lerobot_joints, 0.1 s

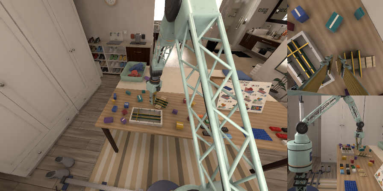R joints -17 45 106 2 30 -35, 753 221 76, -2 1 -100, 77 -64 -2, 18. Torso joints 147. Base. Camera 63 221 783, 73 10 -67, 13 -99 0
{"j1.pos": -16.7, "j2.pos": 45.0, "j3.pos": 105.7, "j4.pos": 1.7, "j5.pos": 30.0, "j6.pos": -35.2, "grip.pos": 10, "t1.pos": 147.0, "forward.pos": 0.0, "left.pos": 0.0, "turn_left.pos": 0.0}

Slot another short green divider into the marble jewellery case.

{"j1.pos": -14.5, "j2.pos": 45.8, "j3.pos": 103.9, "j4.pos": 0.3, "j5.pos": 30.5, "j6.pos": -46.5, "grip.pos": 10, "t1.pos": 147.0, "forward.pos": 0.0, "left.pos": 0.0, "turn_left.pos": 0.0}
